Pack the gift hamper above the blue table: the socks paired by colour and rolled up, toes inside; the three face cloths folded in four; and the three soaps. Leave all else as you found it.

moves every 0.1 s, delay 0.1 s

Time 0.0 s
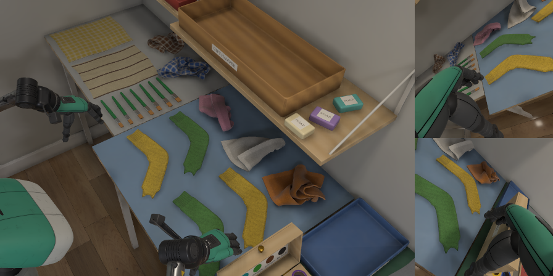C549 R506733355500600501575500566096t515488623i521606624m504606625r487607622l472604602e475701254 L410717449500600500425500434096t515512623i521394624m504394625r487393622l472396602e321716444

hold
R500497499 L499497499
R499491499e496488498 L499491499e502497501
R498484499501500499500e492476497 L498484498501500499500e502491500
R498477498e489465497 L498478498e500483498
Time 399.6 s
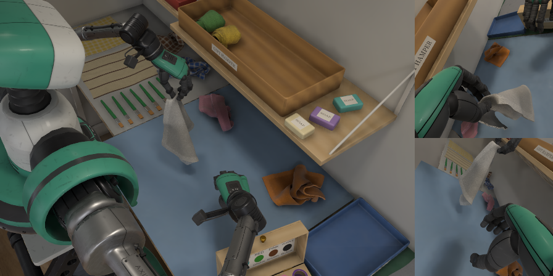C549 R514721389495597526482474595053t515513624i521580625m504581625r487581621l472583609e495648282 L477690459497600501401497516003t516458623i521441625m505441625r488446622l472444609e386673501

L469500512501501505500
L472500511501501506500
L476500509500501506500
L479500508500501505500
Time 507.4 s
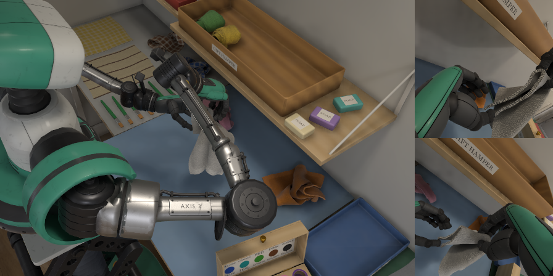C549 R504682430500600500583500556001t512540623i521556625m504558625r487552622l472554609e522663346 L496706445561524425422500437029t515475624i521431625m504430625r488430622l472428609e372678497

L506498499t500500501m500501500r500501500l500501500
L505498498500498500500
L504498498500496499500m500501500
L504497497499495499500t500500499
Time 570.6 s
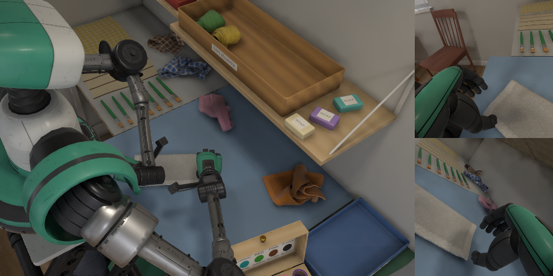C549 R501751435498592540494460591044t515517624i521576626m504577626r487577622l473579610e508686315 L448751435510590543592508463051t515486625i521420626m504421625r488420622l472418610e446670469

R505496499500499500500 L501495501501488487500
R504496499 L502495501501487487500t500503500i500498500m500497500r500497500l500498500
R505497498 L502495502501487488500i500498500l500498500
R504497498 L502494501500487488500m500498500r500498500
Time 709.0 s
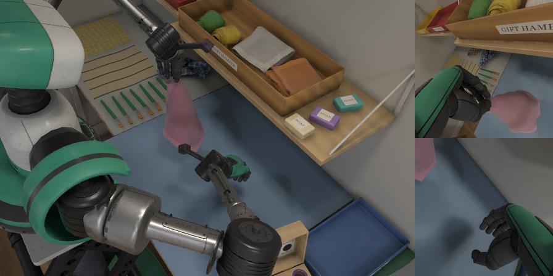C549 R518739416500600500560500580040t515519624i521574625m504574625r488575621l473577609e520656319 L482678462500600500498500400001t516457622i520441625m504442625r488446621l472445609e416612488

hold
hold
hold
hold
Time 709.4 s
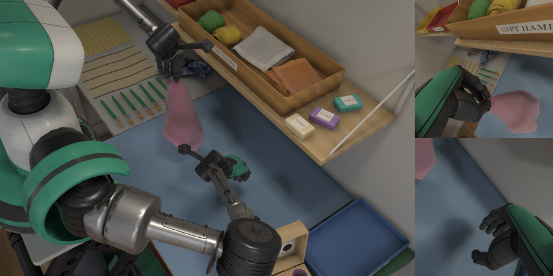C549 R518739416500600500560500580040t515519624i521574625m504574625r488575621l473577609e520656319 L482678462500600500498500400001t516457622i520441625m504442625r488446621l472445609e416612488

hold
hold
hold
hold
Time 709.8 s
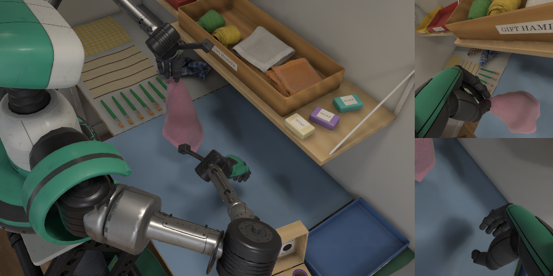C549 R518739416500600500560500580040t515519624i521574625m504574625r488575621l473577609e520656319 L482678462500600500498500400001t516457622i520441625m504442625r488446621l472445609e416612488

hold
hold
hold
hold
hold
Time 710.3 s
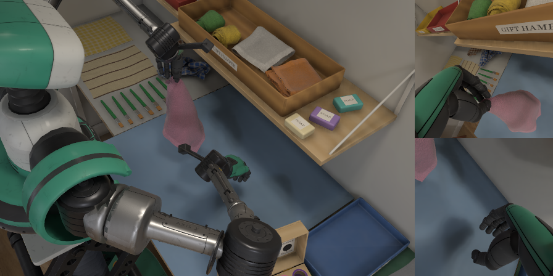C549 R518739416500600500560500580040t515519624i521574625m504574625r488575621l473577609e520656319 L482678462500600500498500400001t516457622i520441625m504442625r488446621l472445609e416612488

hold
hold
hold
hold
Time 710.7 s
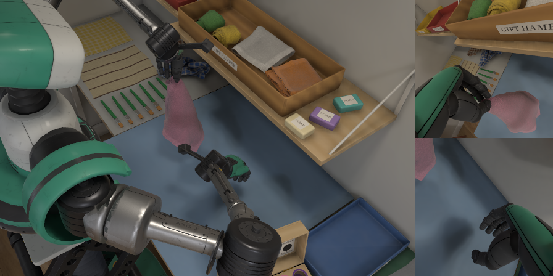C549 R518739416500600500560500580040t515519624i521574625m504574625r488575621l473577609e520656319 L482678462500600500498500400001t516457622i520441625m504442625r488446621l472445609e416612488

hold
R499499500501500502500l500499500 L500499500500503500500
R498498501502501503500r500499500 L500498500500508500500
R498497501504502504500 L501497499500513500500
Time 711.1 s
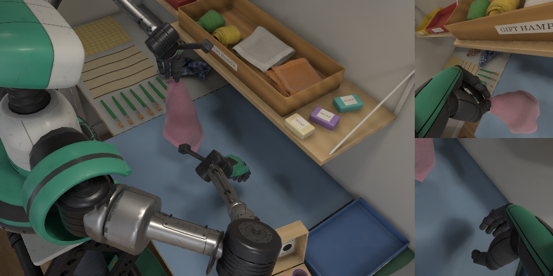C549 R518739416498600501561500580040t515519624i521574625m504574625r488575621l473577609e520656319 L482678462500600500493500400001t516457622i520441625m504442625r488446621l472445609e415612489

R497496501506502505500r500499500l500499500 L502497499500516500500
R497496501506501505500t500505500i500497500m500499500 L501497499500517500500
R496496502506501506500t500502500i500498500m500498500r500499500l500498500 L501496500500517499500
R496496502506502506500t500505499i500497500 L501497500500517499500
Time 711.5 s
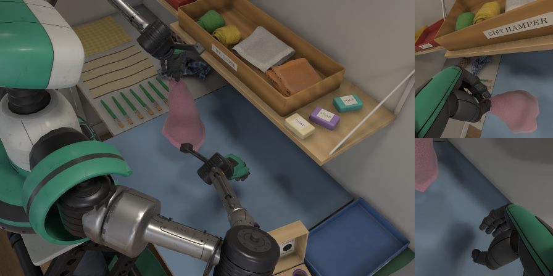C549 R517738417492599509562498578036t515522624i521572625m504574625r488574621l473576609e519656316 L482677462500600500472500404000t516457623i520441625m504443625r488446621l472445609e411613491

R496496501506502506500t499500500i500499500m499500500r500499500 L501497500500518500500
R496497501506502506500t500499500i500501500m500499500 L501497500500518500500e484502506
R497497501506502506500i500501500r500499500 L500498499500517499500
R497496501506501505500 L500498499500517499500i500509497
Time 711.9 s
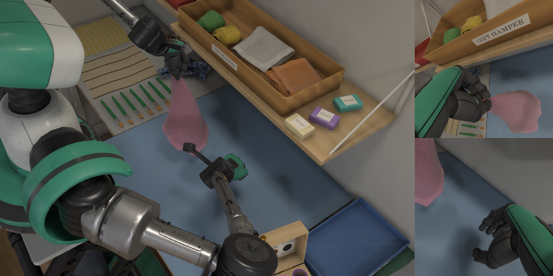C549 R515736418482597519565497576035t515522624i521572625m504572625r488573621l473575609e517657312 L483676462501600500446500416000t517457623i520441625m504443625r488446621l472445609e403615494

R497497501506501505500 L500498499500518500500
R496497502505502506500 L500497500500518500500
R496497502505502506500 L499497500500517500500t500489496
R497497501506502505500 L499497501499517500500
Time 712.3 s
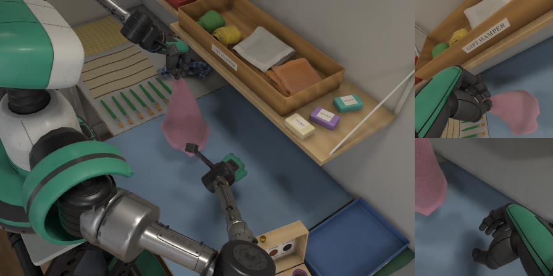C549 R513735419476594526566497575035t515522624i521572625m504572625r488572621l473575609e516658310 L483675462501600500428501430000t517457623i521441625m504443625r488446621l472445609e398617497

R497497501506502505500 L499498500499518500500r500501500
R496497501505501506500 L499498500500518499500e483508504
R496497501505501506500 L499498500500517499500
R497497501506502505500 L499498500500517500500
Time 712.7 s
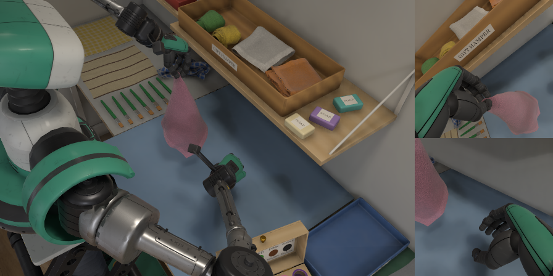C549 R511733420469589534569496573035t515522624i521572625m504572625r488572621l473575609e514659307 L483674462501600500412501453000t518457623i521441625m504443625r488447621l472445609e389622500

R497497501506502505500 L499498500500517500500
R497497502506502505500 L499498501500517500500
R496497501505502506500 L499498501500518500500
R496497502506502506500 L499498500499518500500
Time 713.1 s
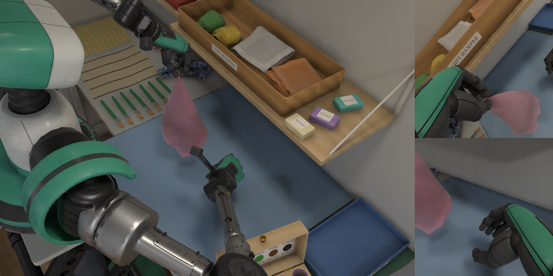C549 R510732421463583542571496570035t515522624i521572625m504572625r488572621l473575609e513660305 L482674463501600500403501477000t518457623i521441625m504443625r488447621l472445609e384626501

R496497502506502506500 L498498500499517500500
R496498501506502506500 L498498500500517499500t499489496m500503499
R496497501507501506500 L497498500500518499500
R496496502507501506500 L496499500500518500500l500501500e493504500
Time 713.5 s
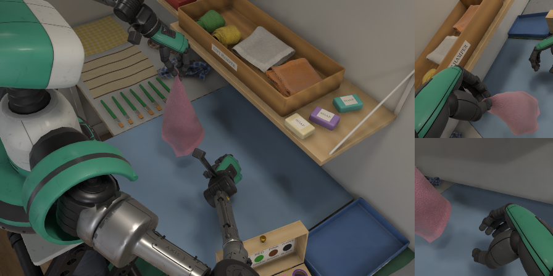C549 R508731422458576550573496568035t515522624i521572625m504572625r488572621l473575609e512662303 L482673463501600500400501500000t518456623i521441625m504443625r488447621l472445609e381629502

R496497502506502506500 L496499500500517500500t499489495
R496497502506502506500 L497498500500517500500m500504498
R496497502507502506500 L497499500500518500500
R496497502507502507500 L497499500500518500500i500510497
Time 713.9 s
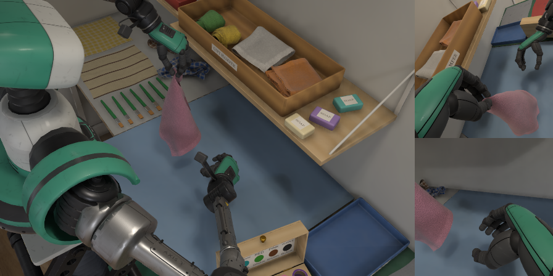C549 R506729423453566558575496566035t515522624i521572625m504572625r488572621l473575609e509666301 L480673463501600500404501528000t518456623i521441625m504444624r488447621l472445609e378631502

R496497501506502507500 L497499500500517500500m500503499
R496496502506502506500 L497499500500517500500
R495497502507502506500 L497499500500518500500
R495497502507502506500 L497499501500518500500r500501500
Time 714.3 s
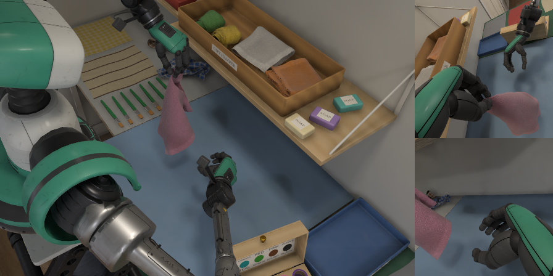C549 R504727424448555566578497563035t515522624i521572625m504572625r488572621l473575609e506671298 L479672463501600500415501552000t518457623i521441626m504445625r488447621l472445609e379633503

R496497502506502506500 L497499500500518500500
R496497502506502506500 L497499500500517500500e507498500
R496497502506502506500 L498499500501517500500
R495497502507502506500 L498499500501517500500
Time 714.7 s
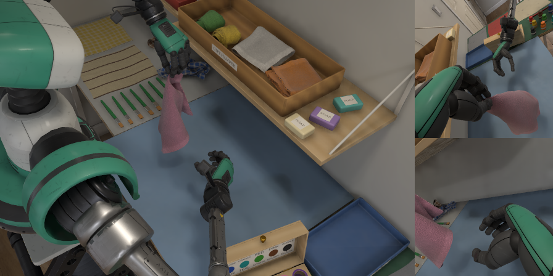C549 R502726425446545571579499561035t515522624i521572625m504572625r488572621l473575609e502677297 L477672463501600500430501572000t519457623i521441626m504445625r488448621l472445609e382633503

R495497502507502506500 L497500500500517501500
R496498502505501505500 L498500500500514500500
R498498502504501504500 L499500501500510500500
R499499501 L499499500500506500500
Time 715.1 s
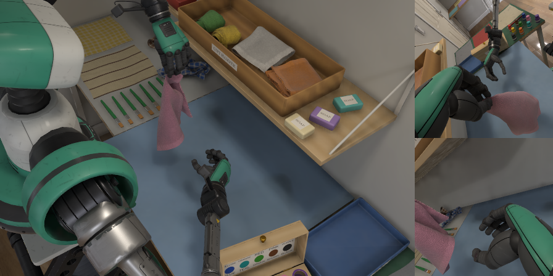C549 R500725426445535576581500559035t515522624i521572625m504572625r488572621l473575609e497682296 L477672463501600500447501585000t519456623i521441626m504445624r488448621l472445609e385634503

L499499500
hold
L500500500
hold
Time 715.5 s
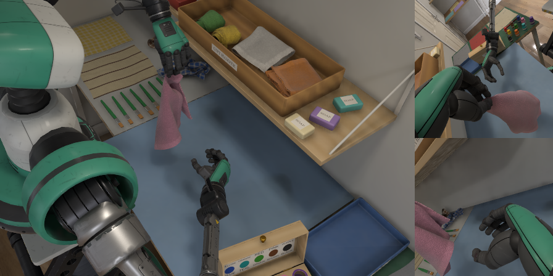C549 R500725426445534576581500559035t515522624i521572625m504572625r488572621l473575609e497683296 L476672463501600500449501586000t519456623i521441626m504445624r488448621l472445609e386634503

hold
hold
hold
hold
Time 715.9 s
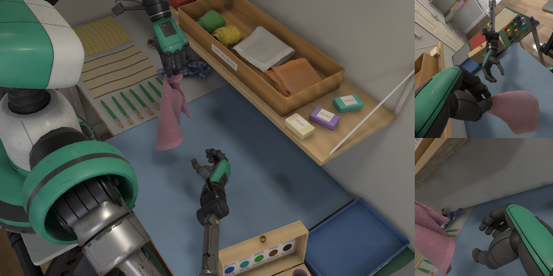C549 R500725426445534576581500559035t515522624i521572625m504572625r488572621l473575609e497683296 L477672463501600500448501586000t519456623i521441626m504445624r488448621l472445609e386634503

hold
hold
hold
R500499504
R500497510500499500500i500499500r500499500l499499500
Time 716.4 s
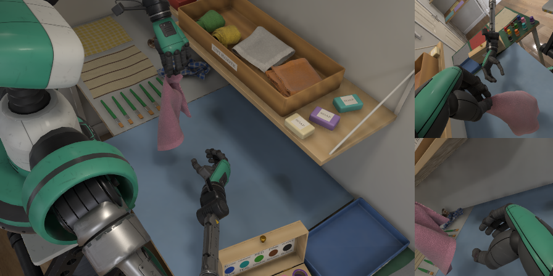C549 R500725426445534576581500559035t515522624i521572625m504572625r488572621l473575609e497683296 L477672463501600500448501586000t519456623i521441626m504445624r488448621l472445609e386634503

R499496516t500505500i500497500m500499500
R500496520501499500500t500501500i500499500l500499500
R499495522501499501500t500504500i500498500m500498500
R500495523501499501500t500499500i500501500m500499500l500499500
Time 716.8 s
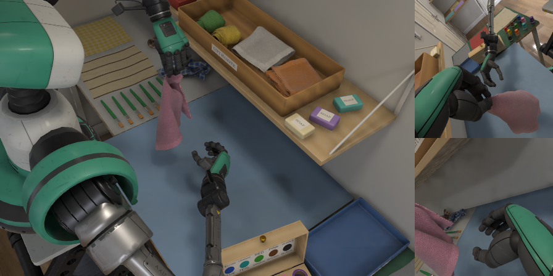C549 R500723433443533576580500560031t515524624i521570625m504571625r488571621l472574609e500685301 L477672463501600500448501586000t519456623i521441626m504445624r488448621l472445609e386634503

R500495523501499501500i500501500
R499495522i500501500r500499500l500499500
R499494522501499500500i500499500
R500495522501498500500i500499500l500499500
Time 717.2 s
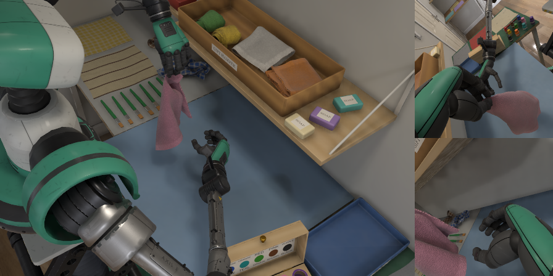C549 R500721444442531575579500561032t515524624i521570625m504570625r488571621l473573609e505687311 L477672463501600500448501586000t519456623i521441626m504445624r488448621l472445609e386634503

R500495522
R500495522500499501500
R499496518
R499496513501499500500
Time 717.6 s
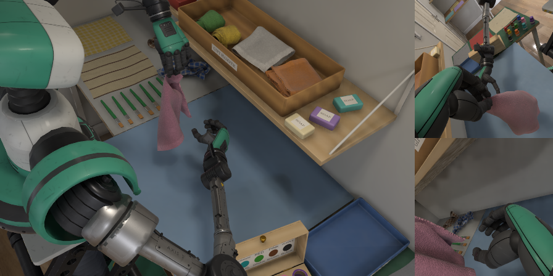C549 R499719453440530574578500563031t515524624i521570625m504570625r488571621l473572609e508687320 L477672463501600500448501586000t519456623i521441626m504445624r488448621l472445609e386634503

R500498506
hold
hold
R500500500
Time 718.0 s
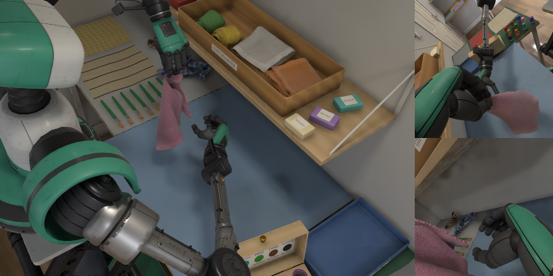C549 R499718454439529574577500564031t515524624i521570625m504570625r488571621l473572609e509688321 L477672463501600500448501586000t519456623i521441626m504445624r488448621l472445609e386634503

hold
hold
R499498501500497500500r500499500
R499496501500493500500t500505499i500497499m500499499r500498500l500499500
R500495502500489500500t500502500i500498500m500498500
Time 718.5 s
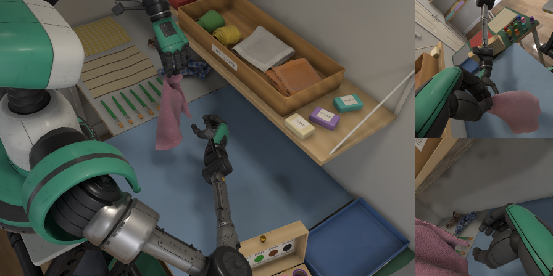C549 R499718455436529571574500567030t515525624i521569625m504570625r488570621l473572609e511684323 L476672463501600500448501586000t519456623i521441626m504445624r488448621l472445609e386634503

R499495503500486500500t500504499i500498500m500499500l500498500
R499494505499485500500t500500501e518468522
R498495505499485500500t500503500i500498500r500499500e514473523
R497496505499484500500t501510498i500495499m500497500l500499500
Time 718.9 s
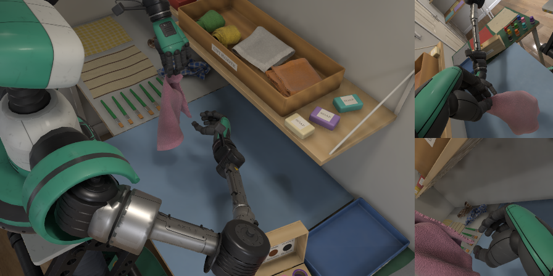C549 R498715456422529556559500581026t515527624i521567625m504568625r488568621l473570609e519672331 L477672463501600500448501586000t519456623i521441626m504445624r488448621l472445609e386634503

R497496506500484500500t500501500i500499500m500500501r499499500l500499500
R498497506500485500500t500497500m500499500l500499500
R497499506500487500500t499494501
R495499507m500499500
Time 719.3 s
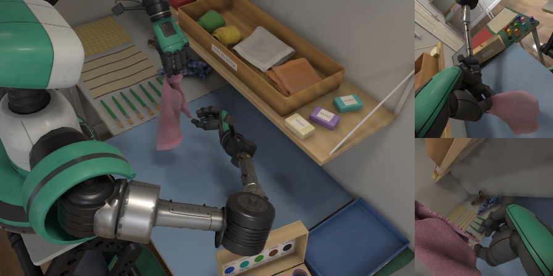C549 R496714458412529538540500592023t515528624i521566625m504567625r487567621l473569609e521665342 L477672463501600500448501586000t519456623i521441626m504445624r488448621l472445609e386634503

R494500507i500501500
R494501507500500500500
R494501507
R493502508
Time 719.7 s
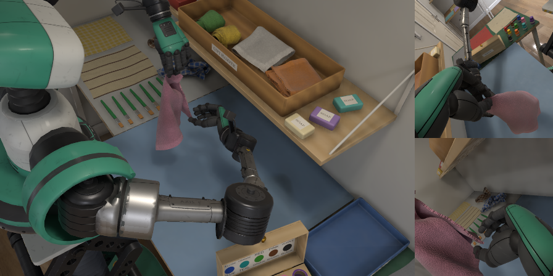C549 R493715461411529536538500593025t515527624i521566625m504567625r487567621l473569609e521666346 L476672463501600500448501586000t519456623i521441626m504445624r488448621l472445609e386634503

R493503509
R492504509
R493504509
R493504508
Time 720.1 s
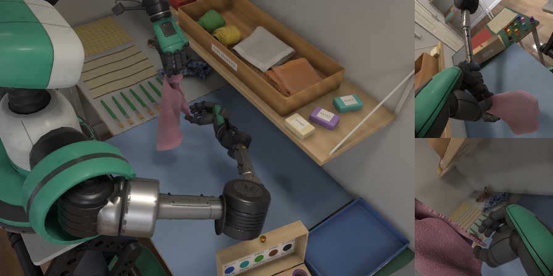C549 R491716464411529536538500593025t515527624i521566625m504567625r487567621l473569609e520667348 L477672463501600500448501586000t519456623i521441626m504445624r488448621l472445609e386634503

R496503506
hold
R499500501
hold
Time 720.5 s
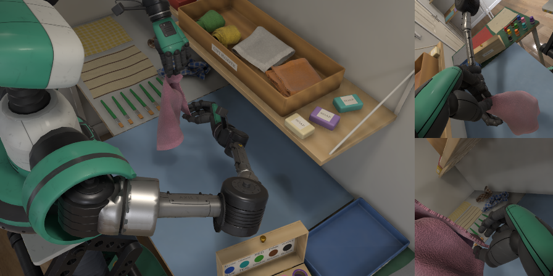C549 R489717466411529536538500592025t515527624i521566625m504567625r487567621l473569609e519669351 L477672463501600500448501586000t519456623i521441626m504445624r488448621l472445609e386634503

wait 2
Rt500501500i500499500r500496500l500497500
Rt500504499m500498499
Rt500501500i500499500m500497500r500499500l500498500
Rt500502500m500499500r500499500l500499500
Rt501507498i500496499m500499499
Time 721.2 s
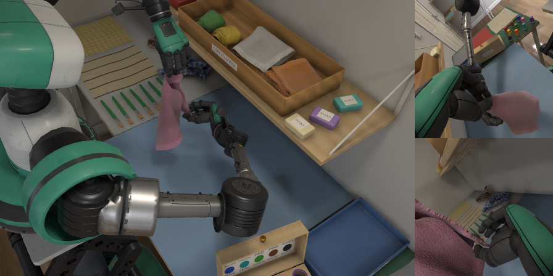C549 R489717466411529536538500592021t515529624i521565625m504564625r487565621l473567609e519669351 L477672463501600500448501586000t519456623i521441626m504445624r488448621l472445609e386634503

Rt500499500i500500501m499500500
Rt500503500i500498500m500498500r500497500l500497500
Rt500507499i500496499m500497500r500496500l500496500
Rt500498501i500498500m501500500r500499500l500499500
